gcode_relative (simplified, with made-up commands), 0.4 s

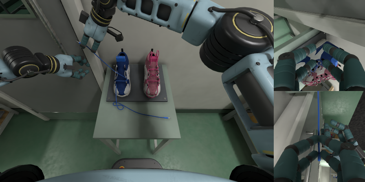R 544 193 1091, 14 56 -82, -99 9 -11, 0, tips 18 -6 130, 19 6 130, -19 9 131, -19 -10 131. L 528 248 991, 63 -34 -70, 70 -16 70, 11, tips 19 14 131, 19 -14 131, -19 -14 131, -19 14 131. Base. Head 0 55. Camera 141 4 1370, 56 0 -83, 0 -100 0

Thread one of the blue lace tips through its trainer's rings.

T1 G91 G1 X0.1 Y-87.5 Z-1.4 A-8.9 B0.2 C-4.9 S0.0
T2 G91 G1 X0.1 Y-0.7 Z0.3 A0.0 B0.0 C0.0 S11.7
